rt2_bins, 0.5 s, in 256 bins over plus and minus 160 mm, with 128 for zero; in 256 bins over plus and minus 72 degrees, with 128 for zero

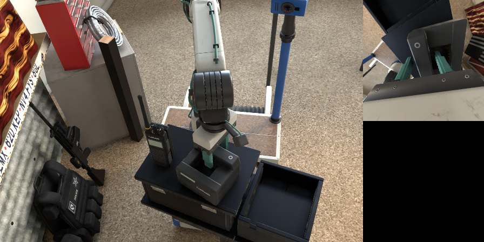R 657 71 1251, -1 0 -100, 90 -44 -1, 56. Camera 1169 170 1952, -64 -22 -73, -22 97 -11

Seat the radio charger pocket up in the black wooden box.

0 128 128 128 127 128 128 255
